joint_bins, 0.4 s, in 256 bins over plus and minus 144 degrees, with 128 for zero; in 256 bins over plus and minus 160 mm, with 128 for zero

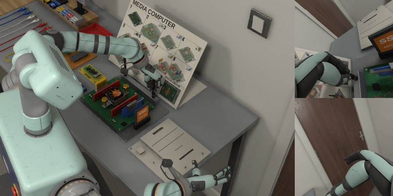R joints 1 14 -12 143 11 -72 111, 439 -177 257, 72 60 -34, 67 -74 11, 81, tips 13 -10 103, 18 89 104, 3 90 105. L joints 45 67 -51 82 109 -51 -18, 535 332 84, 0 1 -100, -72 69 1, 0, tips 13 -34 104, 18 -48 106, 3 -45 105. Torso joints 290. Base. Camera -85 -733 1306, 34 61 -72, 88 -48 1

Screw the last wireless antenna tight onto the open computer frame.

128 128 128 128 128 128 128 255 128 128 128 128 128 128 128 128 128 137 115 130 101 151 88 92 0 127 128 129 128 128 128 128 128 128 128 128 128 128
